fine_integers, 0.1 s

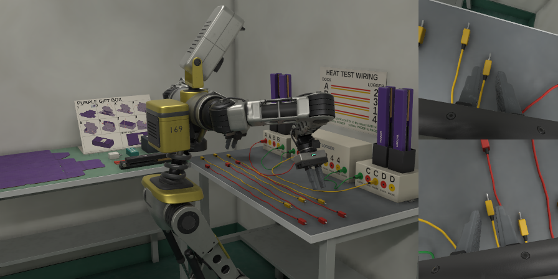R 386 -284 861, 0 -50 -86, -100 1 0, 23. L 385 381 861, 0 50 -86, 100 1 0, 23. Base. Camera -602 -1491 1401, 41 88 -23, 90 -43 -3
38577,-28442,86132,19143,-19358,5174,2274,38502,38084,86137,-19100,-19387,-5178,2273,0,0,0

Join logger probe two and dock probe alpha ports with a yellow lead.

38586,-28586,85942,19156,-19346,5178,2274,38523,38244,85900,-19116,-19380,-5180,2273,7,-1,-1
